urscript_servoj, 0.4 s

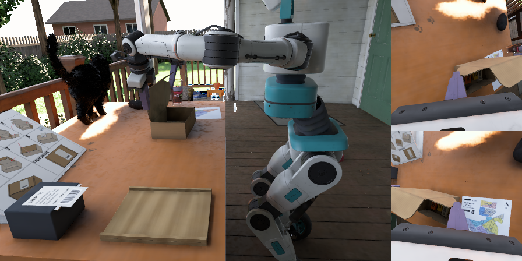R joints 78 27 -57 69 -92 90 -147, 596 -96 162, 9 46 -88, 13 -88 -45, 0. L joints 100 55 -96 80 -65 73 -154, 564 259 161, 17 -44 -88, 1 -89 45, 0. Torso joints 273. Base. Camera 127 1146 413, 25 -90 -35, -97 -25 -5
servoj([1.3602, 0.4652, -0.9959, 1.2086, -1.6086, 1.5622, -2.5671]) # right
rq_move(255) # right
servoj([1.7454, 0.9588, -1.6731, 1.4044, -1.1286, 1.2745, -2.6886]) # left
rq_move(255) # left
set_torso([0.273])
set_base([0.000, 0.000, 0.0000])

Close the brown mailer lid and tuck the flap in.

servoj([1.3381, 0.4842, -1.0167, 1.3841, -1.6265, 1.5572, -2.4216]) # right
servoj([1.7682, 0.9912, -1.6865, 1.5847, -1.1854, 1.2366, -2.5359]) # left
set_base([0.000, 0.000, -0.0003])
